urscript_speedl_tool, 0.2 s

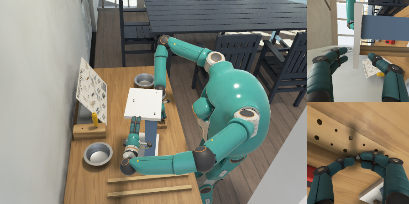R 77 1251 1186, 0 100 0, 59 0 -81, 12, tips 0 -15 129, 12 14 131, -12 14 130. L -44 915 824, 10 0 100, 0 100 0, 49, tips 0 33 145, 12 -33 147, -12 -32 147. Base. Camera 1283, 2 68 73, 100 -4 0

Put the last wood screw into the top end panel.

speedl(in_tool([0.003, -0.006, 0.005, 0.00, 0.00, 0.00]), a=5) # right
rq_move(231) # right
set_thumb([0.000, 0.000, 0.000]) # right
set_index([0.000, 0.000, 0.000]) # right
set_middle([0.000, 0.000, 0.000]) # right
speedl(in_tool([0.000, 0.000, 0.000, 0.00, 0.00, 0.00]), a=5) # left
rq_move(156) # left
set_thumb([0.000, 0.000, 0.000]) # left
set_index([0.000, 0.000, 0.000]) # left
set_middle([0.000, 0.000, 0.000]) # left
set_base([0.000, 0.000, 0.00])
